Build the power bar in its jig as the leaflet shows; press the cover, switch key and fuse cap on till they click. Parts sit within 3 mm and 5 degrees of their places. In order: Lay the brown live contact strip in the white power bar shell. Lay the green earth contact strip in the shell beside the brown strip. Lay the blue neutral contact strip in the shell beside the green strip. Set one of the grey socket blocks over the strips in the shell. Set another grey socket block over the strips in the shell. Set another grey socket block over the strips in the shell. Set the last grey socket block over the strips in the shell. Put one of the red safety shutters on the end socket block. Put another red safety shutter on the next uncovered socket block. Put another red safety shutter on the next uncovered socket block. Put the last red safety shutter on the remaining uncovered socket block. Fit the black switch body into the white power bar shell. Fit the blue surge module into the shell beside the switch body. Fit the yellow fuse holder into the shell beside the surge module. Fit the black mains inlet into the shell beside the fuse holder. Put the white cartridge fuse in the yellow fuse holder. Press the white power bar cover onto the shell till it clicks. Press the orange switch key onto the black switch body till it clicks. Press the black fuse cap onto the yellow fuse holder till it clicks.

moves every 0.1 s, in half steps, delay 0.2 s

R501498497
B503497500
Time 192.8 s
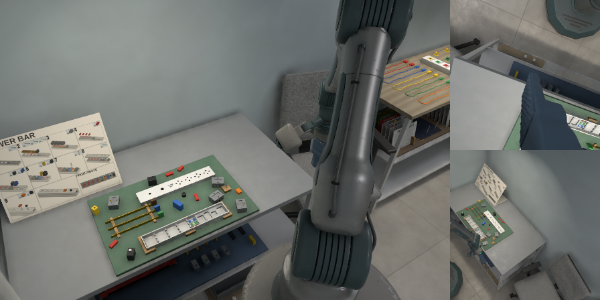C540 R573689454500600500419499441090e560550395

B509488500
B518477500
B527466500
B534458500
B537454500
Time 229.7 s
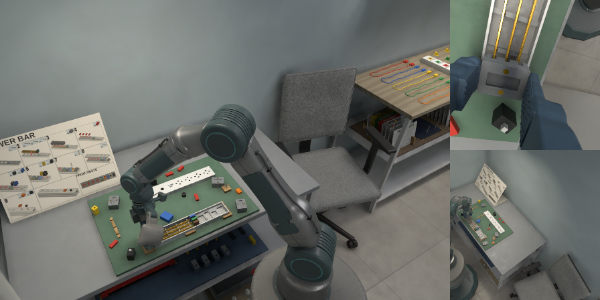C540 R443752429508599488550485415047e505625412

R503508498
R503516498501498502500
R502518499
R502516499
R502514499
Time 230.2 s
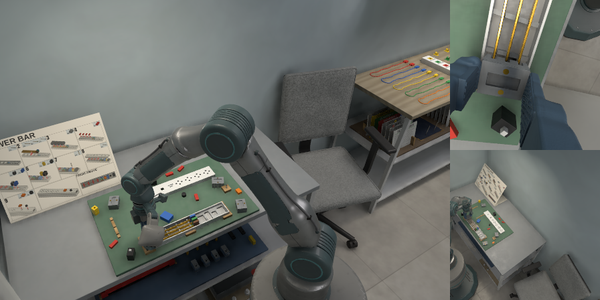C540 R443754429507599488550486415047e504625412

R503510501
R503504501
hold
hold
hold
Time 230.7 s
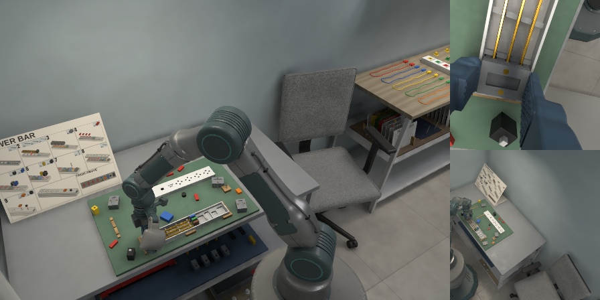C540 R443757429507599488551487415047e502627412

hold
R502500499499502498510
R502500499499502498505
R503500501500500500500
hold
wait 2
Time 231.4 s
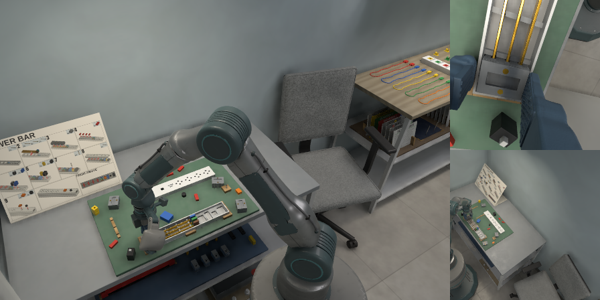C540 R443758429507599489550487415052e502627412

R502482499
R499456503
R482446520500506500500
R454462546500514500500
R430484567500520500500
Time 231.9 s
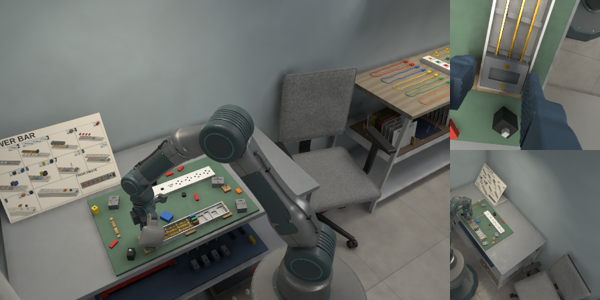C540 R442752430507599488550487414052e504625412

R421494579500522500500
R421496579500522500500
R421498579501522502500
R421498579501522502500
R421498579501522502500
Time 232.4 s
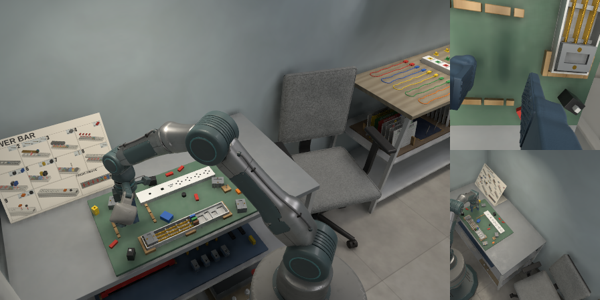C540 R422749448506599487533485407052e495635421

R421500576501522502500
R427504570502520503500
R445514554502516503500
R469528533501510502500
R487530513501504502500
